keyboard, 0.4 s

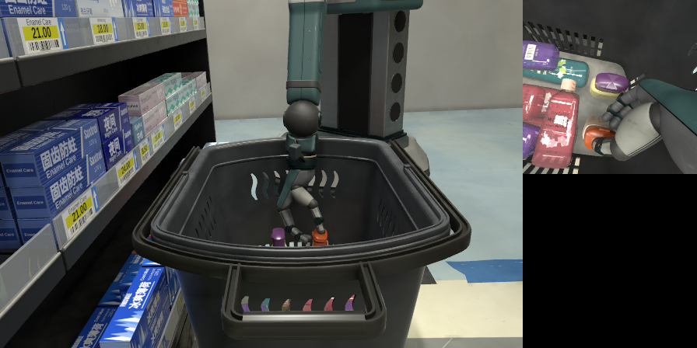R 83 425 797, 46 75 -47, -69 64 34, 27, tips 15 26 124, 21 67 125, 4 68 125. Camera 648, -2 34 94, 100 5 0

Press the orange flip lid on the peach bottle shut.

> a4 f2 w1 e6 l1
